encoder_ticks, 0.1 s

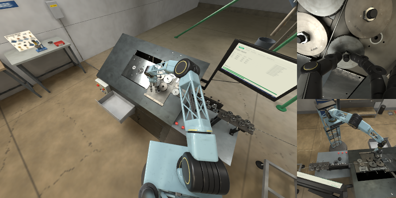R joints -5 71 36 69 -79 54 -105, 936 278 1081, 42 -24 -88, -90 3 -44, 19, tips 0 -23 176, 30 124 158, 0 20 178, -30 123 158. Torso joints 796. Base. Camera 14 216 1940, 60 10 -80, 16 -99 0
1986,2851,2461,2829,1145,2657,852,19,0,-23,176,30,124,158,0,20,178,-30,123,158,796,0,0,2048

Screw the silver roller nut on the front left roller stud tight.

1985,2855,2459,2824,1145,2656,859,3,0,-2,167,30,116,164,0,-12,163,-30,116,164,796,0,0,2048
